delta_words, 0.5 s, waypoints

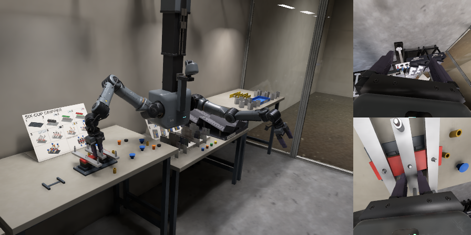R -421 711 1450, 10 99 13, 62 -16 77, 29. L 772 680 1685, 56 83 -5, 60 -36 71, 94. Base. Camera 1658, 2 31 95, 100 -5 0

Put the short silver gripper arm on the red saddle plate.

R down 5 tipnear 5 ccw 1 tipleft 4 close 29 L right 0 B500500500
